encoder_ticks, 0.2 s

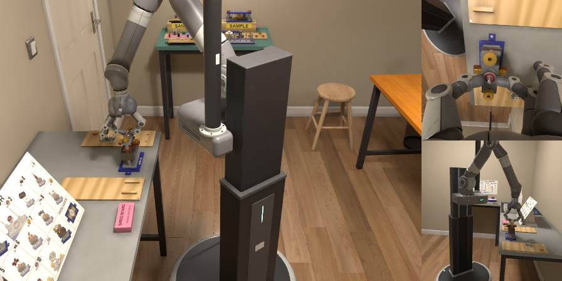R joints -23 31 18 124 -26 33 -7, 386 277 966, -3 0 -100, 59 81 -2, 19, tips 0 -26 159, 30 95 176, 0 16 161, -30 96 176. Torso joints 879. Base. Camera -1010 834 1863, 69 -49 -54, -58 -82 -1
1783,2405,2256,3462,1756,2419,1963,19,0,-26,159,30,95,176,0,16,161,-30,96,176,879,0,0,2048

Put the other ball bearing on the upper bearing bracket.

1783,2405,2256,3462,1756,2418,1963,4,0,-6,148,30,95,176,0,-11,142,-30,95,176,879,0,0,2048
